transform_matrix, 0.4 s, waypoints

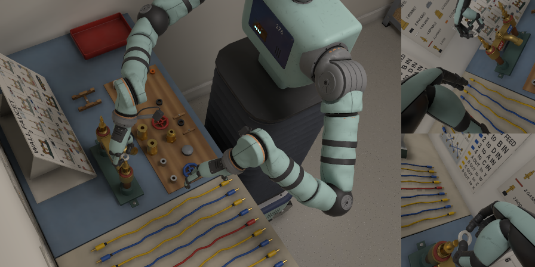R 563 84 215, -11 9 -99, 86 50 -5, 10, tips 14 23 91, 15 53 92, 5 37 58. L 410 254 245, 0 0 -100, -94 34 0, 81, tips 13 10 103, 18 -89 104, 3 -90 105. Base. Camera 813 695 1458, -32 -40 -86, -86 50 9
right matrix: -0.494 0.862 -0.110 0.563 0.859 0.504 0.087 0.084 0.130 -0.052 -0.990 0.215; gripper: 0.010; thumb: 0.014 0.023 0.091; index: 0.015 0.053 0.092; middle: 0.005 0.037 0.058
left matrix: -0.340 -0.940 -0.002 0.410 -0.940 0.340 0.001 0.254 0.000 0.002 -1.000 0.245; gripper: 0.081; thumb: 0.013 0.010 0.103; index: 0.018 -0.089 0.104; middle: 0.003 -0.090 0.105
base: 0.000 0.000 0.000

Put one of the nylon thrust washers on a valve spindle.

right matrix: -0.506 0.852 -0.136 0.562 0.861 0.509 -0.011 0.084 0.060 -0.123 -0.991 0.209; gripper: 0.007; thumb: 0.014 0.024 0.090; index: 0.016 0.049 0.091; middle: 0.005 0.037 0.057
left matrix: -0.345 -0.939 -0.004 0.410 -0.939 0.345 0.001 0.255 0.000 0.004 -1.000 0.245
